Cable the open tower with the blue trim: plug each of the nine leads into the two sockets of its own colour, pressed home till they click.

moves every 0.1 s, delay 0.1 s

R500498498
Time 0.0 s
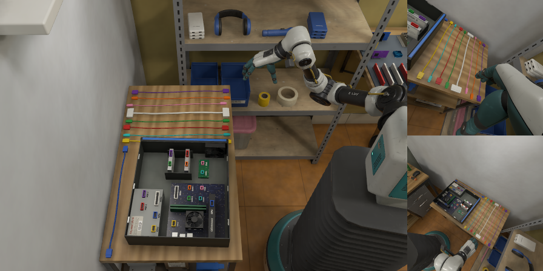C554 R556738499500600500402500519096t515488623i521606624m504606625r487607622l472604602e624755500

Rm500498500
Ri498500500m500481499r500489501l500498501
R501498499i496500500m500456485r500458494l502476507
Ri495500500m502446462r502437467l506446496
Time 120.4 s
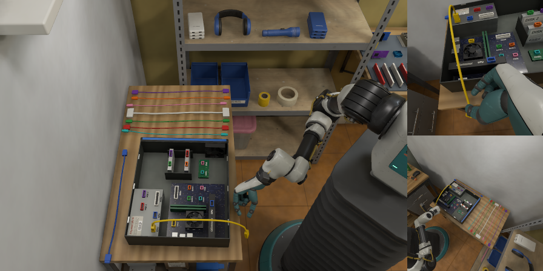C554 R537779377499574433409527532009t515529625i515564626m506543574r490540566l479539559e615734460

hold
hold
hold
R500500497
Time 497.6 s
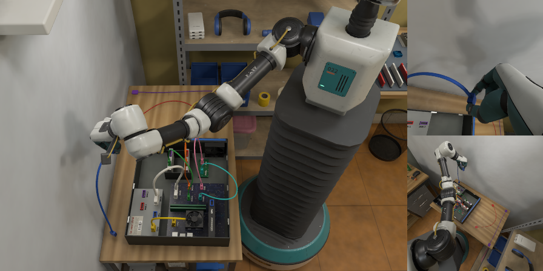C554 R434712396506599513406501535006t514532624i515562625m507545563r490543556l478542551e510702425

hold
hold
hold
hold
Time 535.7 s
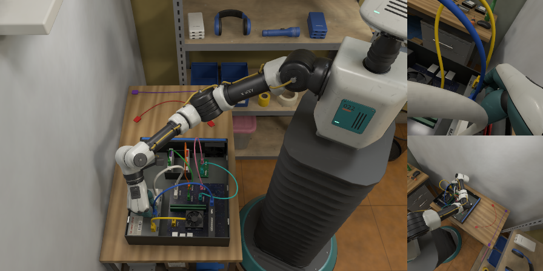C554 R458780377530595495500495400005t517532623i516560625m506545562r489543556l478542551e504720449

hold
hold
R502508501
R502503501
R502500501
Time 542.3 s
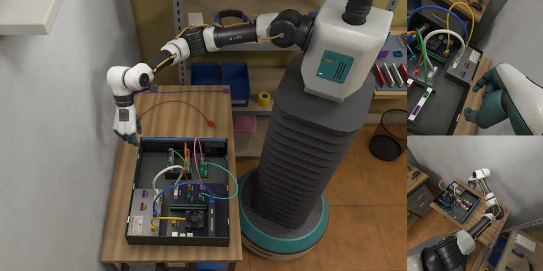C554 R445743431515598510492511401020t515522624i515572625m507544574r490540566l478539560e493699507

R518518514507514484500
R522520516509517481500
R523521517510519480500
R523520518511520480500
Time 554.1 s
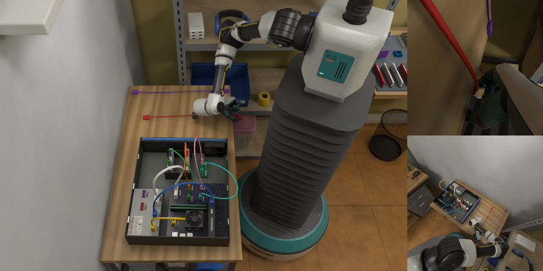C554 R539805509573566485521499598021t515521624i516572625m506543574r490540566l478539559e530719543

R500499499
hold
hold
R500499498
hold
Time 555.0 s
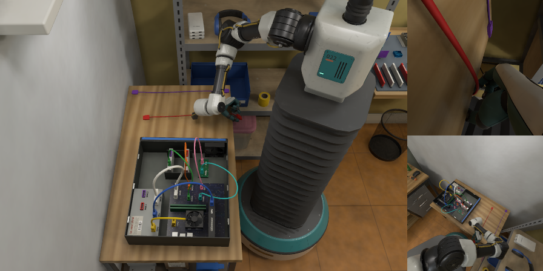C554 R539806509572569486519499598021t515521624i516572625m506543574r490540566l478539559e531719543

R503500500501494515500
R503500499501494515500
R503500499502494515500
R503500499502494515500
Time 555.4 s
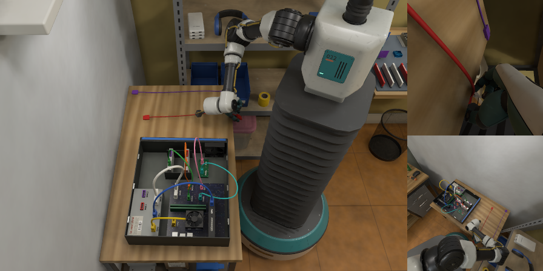C554 R540807510557582493511501599021t515521624i516572625m506543574r490540566l478539559e538720547

R503500500502494515500
R503500500502494515500
R503500500502495513500
R502500499501497509500
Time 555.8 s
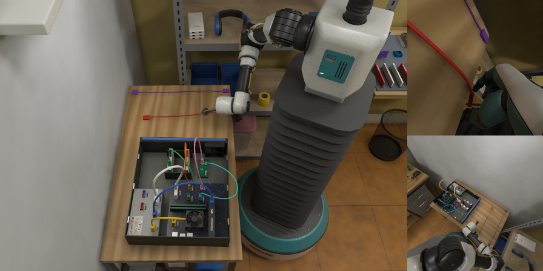C554 R540807510539592499502500600021t515521624i516572625m506543574r490540566l478539559e555726547

hold
hold
hold
R500500500i499501500
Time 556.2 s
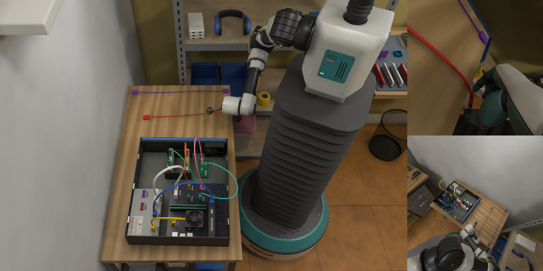C554 R540808510532595500500500600021t515521624i516572625m506543574r490540566l478539559e562728546

R501500500t501504500i500497500r500500499
Rt500501500i499498500r500499500
Rt500504500i500496500r500500499
R501499499t500499500i500501500r500500501
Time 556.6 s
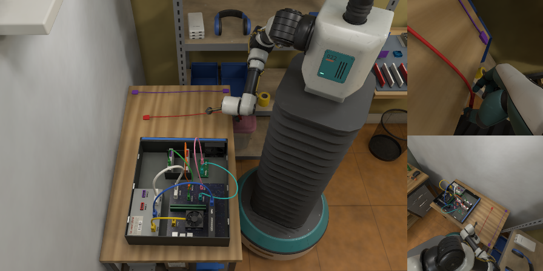C554 R540808511532595500500500600019t515523624i515571625m506543574r490540566l478539559e562728546

Rt500505499i500495499m500500499r500500499
Rt500504500i500496500m500500501r500500501
Ri500497501m500500501
Rt500502501i500498501m500500501
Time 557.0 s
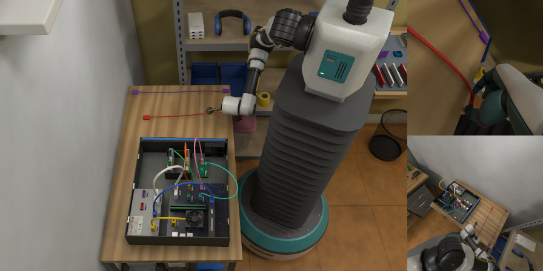C554 R540808511532595500500500600013t515527624i515567625m506543574r490540566l478539559e562728546

Rt500503500i500496500
Rt500504500i500494500
Rt500501500i500498500
Rt500509498i501490497m500500498r500500498l501500499
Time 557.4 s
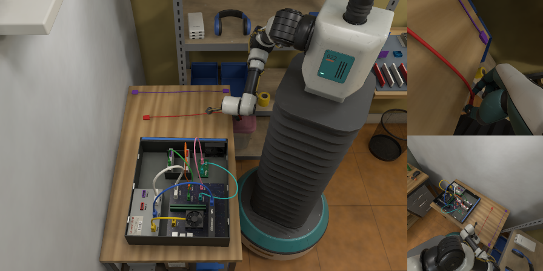C554 R540808511532595500500500600010t515529625i515565626m506543574r490540566l478539559e562728546

Rt501519494i503482493m500500497r500500497l501500497
Rt502525491i504477491m500500497r500500497
Rm500500497r500500497l501500497
Ri503477491m500500497r500500497
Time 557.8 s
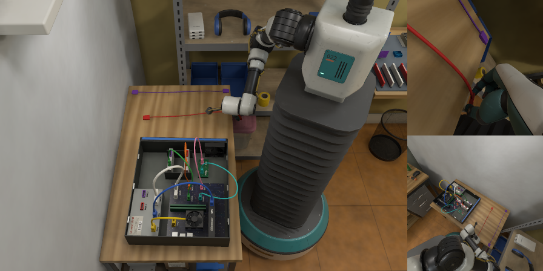C554 R540808511532595500500500600008t515530624i516563625m506543571r490540563l479539556e562728546

Ri503477491m500500497r500500497l501501498
Rm500500497r500500497l500500498
hold
Rm500500497r500501497l500500498
R500499499
R499499499m500500497l500501499 B500501499
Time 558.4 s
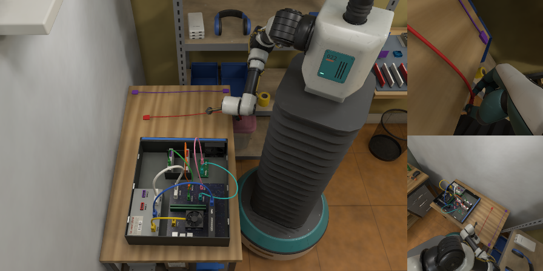C554 R540808511532595500500500600008t515530624i515563625m507544566r490540558l479540553e562728546

R498499498501499500500 B500502498
R497499498m500501498r500501499l500501499 B500503496
R496498497500499500500 B499504495
R493498497500499500500 B499505493
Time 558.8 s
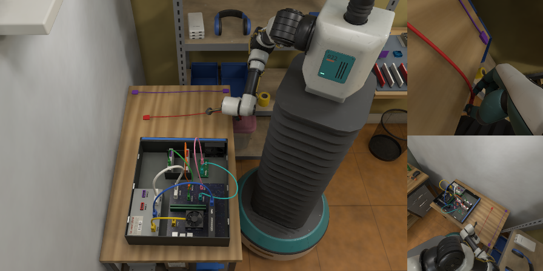C554 R540808511532595501500499600008t515530624i515563625m507544563r490541557l478541551e563729546

R491499497500498500500r499501499l500501499 B499507492
R490499497500498500500 B499508490
R489498496500498500500 B499509489
R488498495500497500500 B499510487
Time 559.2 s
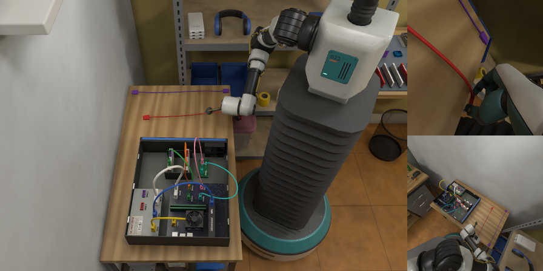C554 R540808511532595501500500600009t515530624i515563625m507545563r490542556l478542551e563729546

R486499495500497500500 B499511486
R485499496500497501500 B499512485
R483499495500497501500 B498513484
R482499495500497500500 B498514483
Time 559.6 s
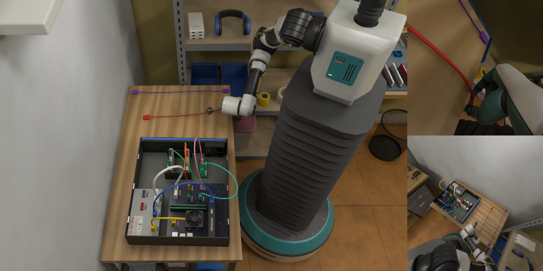C554 R540808511532595500500500600009t515530624i515563625m507545563r490542556l478542550e566729545

R482498495501496500500 B498514482
R481499494501496500500 B499515481
R479499493500496500500 B498516480
R479499494500496500500 B498517480
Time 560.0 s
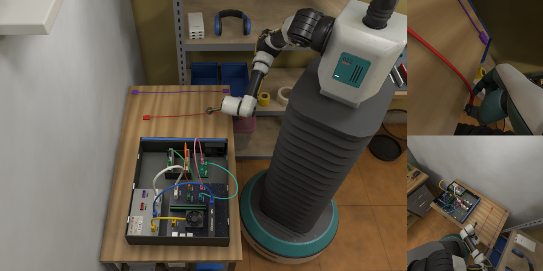C554 R540808511532595501500499600009t515530624i515563625m507545563r490542556l478542550e570730543

R479498494500496500500 B498517479
R478498494500496500500 B498517479
R477498493500496501500 B498517478
R477499494500495501500 B498518478
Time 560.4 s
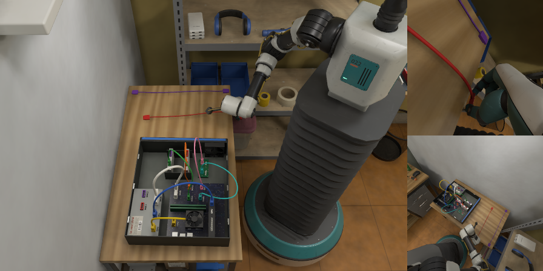C554 R540808511532595500500500600009t515530624i515563625m507545563r490542556l478542550e575731540

R477499494500495500500 B498518478
R477499493500496500500 B498518478
R478499494501496500500 B498518478
R478499494501496500500 B498518478
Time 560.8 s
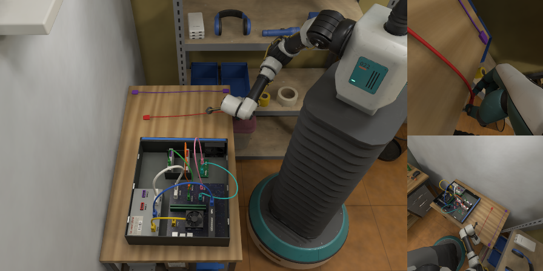C554 R540808511532595500500500600009t515530624i515563625m507545563r490542556l478542550e581734536

R478498494500496501500 B498517479
R478498494500496501500 B498516479
R478499494500496500500 B499516479
R479499494500496500500 B499516480
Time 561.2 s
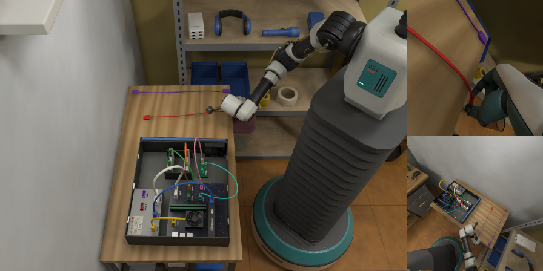C554 R540808512532595500501499600009t515530624i515563625m507545563r490542556l478542550e588736530

R480498494500496500500 B498516481
R482498494500496500500 B498515482
R483499495501497501500 B498514483
R483499496501497501500 B499513483
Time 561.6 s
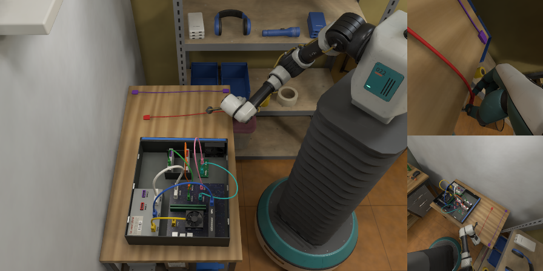C554 R541808512532595500501500600009t515530624i515563625m507545563r490542556l478542550e593739524

R484499496500497500500 B499512485
R486499496500497500500 B499511486
R487499496500497500500 B498510488
R489498496 B499509488
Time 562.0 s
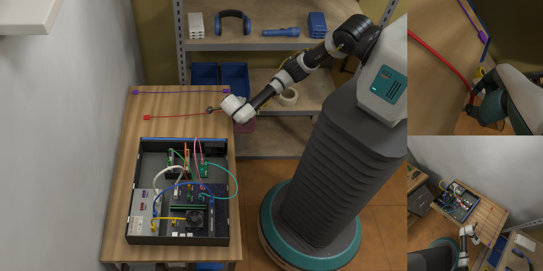C554 R541808512532595500501499600009t515530624i515563625m507545563r490542556l478542550e596740518

R490498497500498500500 B499508490
R491499497 B499507491
R493499498 B499506493
R494498498500499501500 B500505494
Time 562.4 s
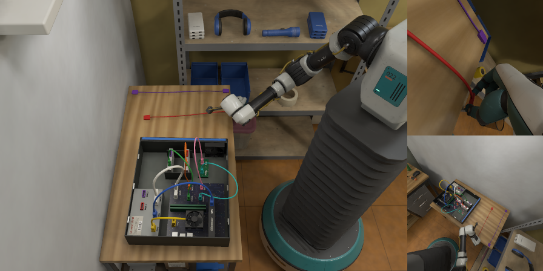C554 R541808512532595500501500600009t515530624i515563625m507545563r490542556l478542550e599741514

R496498498 B500503496
R498499499501499500500
hold
hold
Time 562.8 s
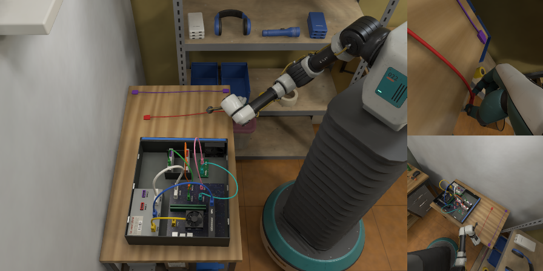C554 R541808512532595501501499600009t515530624i515563625m507545563r490542556l478542550e600741512

R500498499
hold
hold
hold
R500496499500500501500
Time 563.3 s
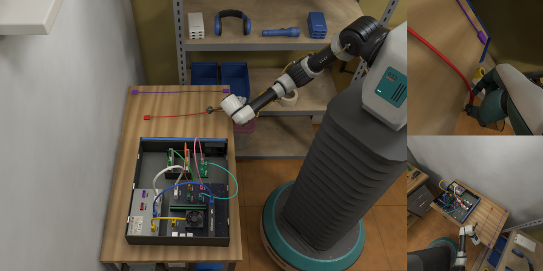C554 R541808512532595501501499600009t515530624i515563625m507545563r490542556l478542550e599742512

R501485497500499507500i504479493r500501500
R502472495500498513500t502522492i504480493
R503466494499498517500
R503467494499499517500t501520493
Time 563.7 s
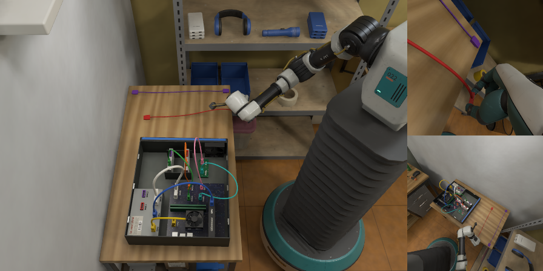C554 R540801511520598501499499600008t515531624i517564626m507545563r490543556l478542550e602740518

R501470495499499517500t502520493
R497472495500500517500i501480493
R494472494500501517500
R491472491500501516500
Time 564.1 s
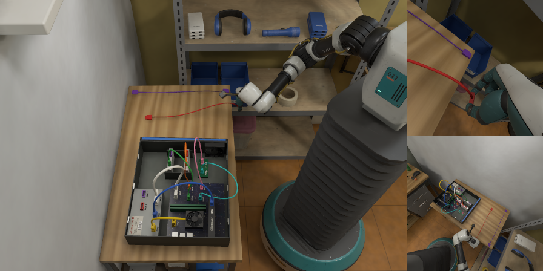C554 R539789509495600500499500600008t515531624i515564626m507545563r490543556l478542550e606732530

R488471488500501516500
R484470484500501516500
R481470480500501515500
R478471477501501514500
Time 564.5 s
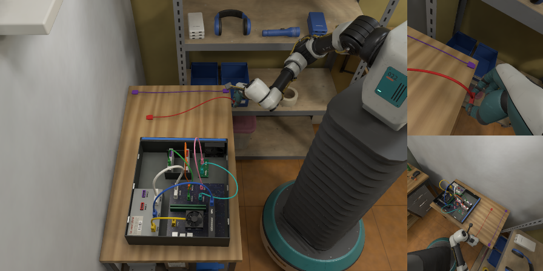C554 R533778504473596500500500600008t515531624i515564625m507545563r490543556l478542550e606730532

R476474475501501512500
R474478474500500511500
R473482474500500510500
R472486474501500509500
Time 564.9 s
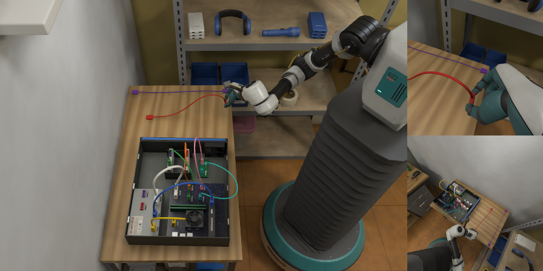C554 R522768495457590500501500600008t515531624i515564625m507545563r490543556l478542550e605739519

R472489473501500508500
R471491473500500507500
R470493473500500506500
R470496473500500506500
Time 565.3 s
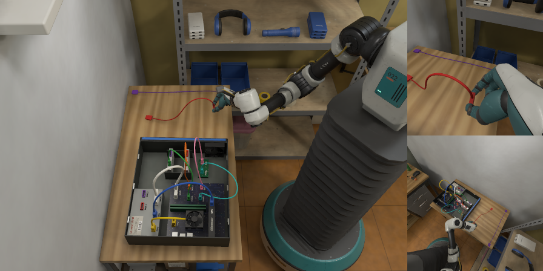C554 R510764484448585500501500600008t515531624i515564625m507545563r490543556l478542550e600746501

R470497473500500506500
R471498473500499505500
R471499472500499505500
R473501471500500504500
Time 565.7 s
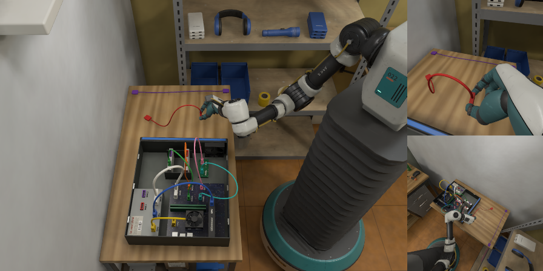C554 R497763473442582500500500600008t515531624i515564625m507545563r490543556l478542550e593747485

R475503469500500503500
R477504468500500502500
R480506466500500502500
R484507464
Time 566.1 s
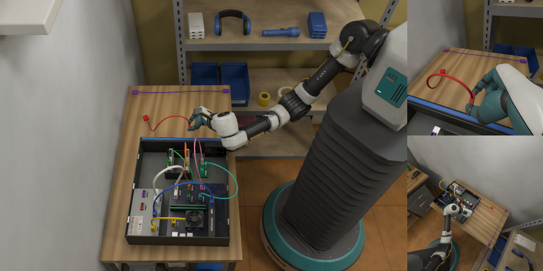C554 R487765460439579501501500600008t515531624i515564625m507545563r490543556l478542550e587744470

R491510463
R496510465
R500507477
hold
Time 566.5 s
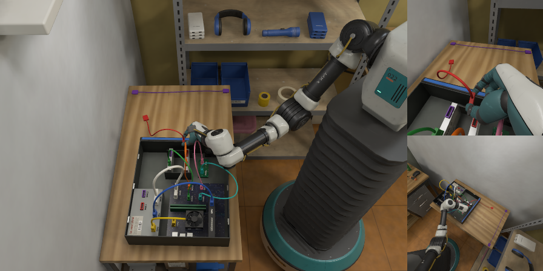C554 R483770445439579501501500600008t515531624i515564625m507545563r490543556l478542550e583740456

hold
hold
hold
hold
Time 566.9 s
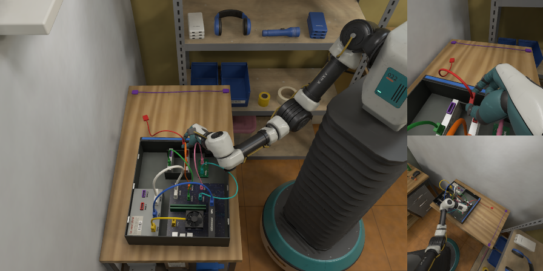C554 R483770445438579501501500600008t515531624i515564625m507545563r490543556l478542550e583739454

R503498500
R503498501
hold
hold
hold
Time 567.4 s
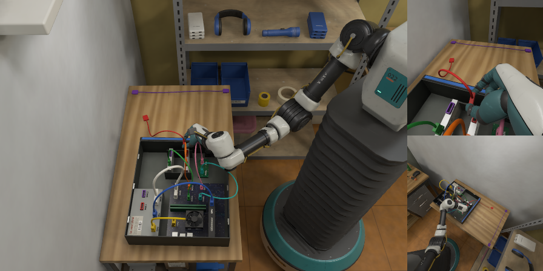C554 R483770445439579501501500600008t515531624i515564625m507545563r490543556l478542550e584739455

R509504493499503496500
R516510487498505493500
R514510489499504495500
R507507496500502498500
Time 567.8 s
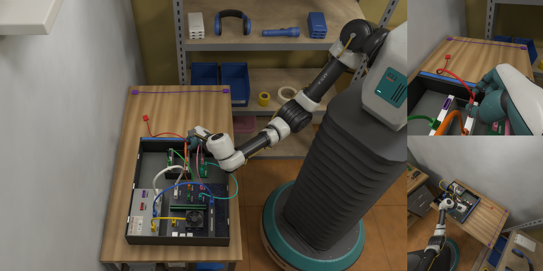C554 R486772443443582501504501600008t515531624i515564625m507545563r490543556l478542550e584739452

R502503500
hold
hold
hold
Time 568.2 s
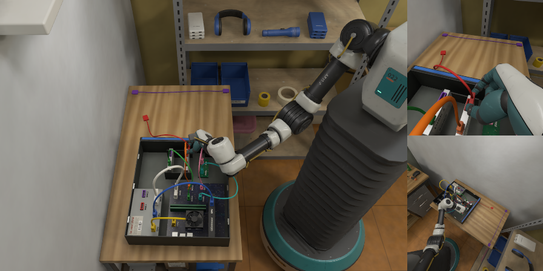C554 R488775442444583502506501600008t515531624i515564625m507545563r490543556l478542550e584738451

R497501499501502500500
R493503499502503500500
R494502499502502500500
hold
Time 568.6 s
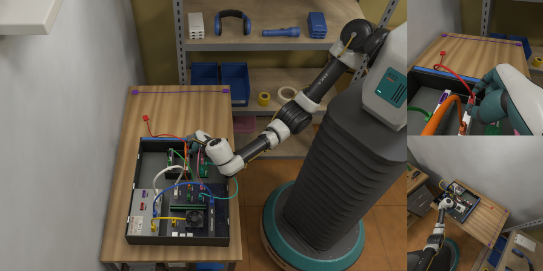C554 R486776442444583505508500600008t515531624i515564625m507545563r490543556l478542550e582736449

hold
hold
hold
hold
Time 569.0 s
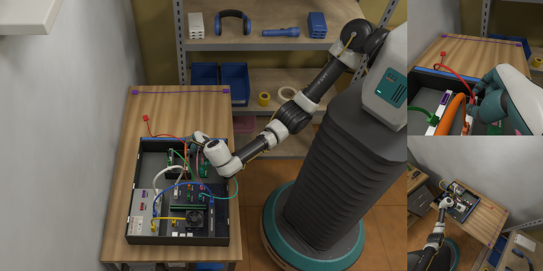C554 R485776442444583506509499600008t515531624i515564625m507545563r490543556l478542550e581736449

R502500500501500501500
R502501500
R502502500
R501502500
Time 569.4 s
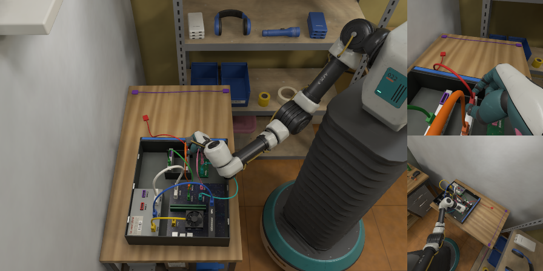C554 R485777442444583506509498600008t515531624i515564625m507545563r490543556l478542550e581736449

R501503500
R501504500
R501504500
R502504500
